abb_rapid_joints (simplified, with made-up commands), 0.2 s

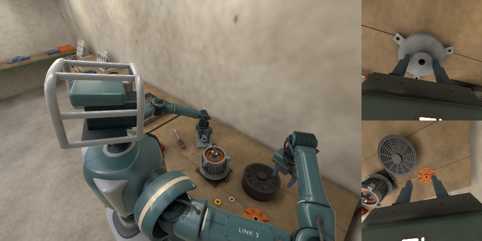R joints 89 63 -81 93 -89 98 -140, 476 -361 253, 0 1 -100, -16 -99 -1, 50. L joints 80 19 -109 55 -85 66 -140, 579 165 34, 1 -1 -100, 7 -100 1, 60. Torso joints 442. Base. Camera -29 -423 869, 46 64 -61, 76 -64 -10
T_ROB_R: MoveAbsJ [89.3,62.9,-81.2,93.1,-89.4,97.7,-140.4], v10, fine, tool0;
T_ROB_R: g_MoveTo 49.8;
T_ROB_L: MoveAbsJ [80.3,19.3,-109.1,55.1,-84.5,65.8,-140.0], v10, fine, tool0;
T_ROB_L: g_MoveTo 59.7;
Set_torso [442.0];
Set_base [0.0,0.0,0.0];

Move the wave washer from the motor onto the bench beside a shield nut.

T_ROB_L: MoveAbsJ [83.8,21.2,-108.8,60.5,-84.5,68.2,-137.0], v150, fine, tool0;
Set_base [-0.1,0.0,0.0];
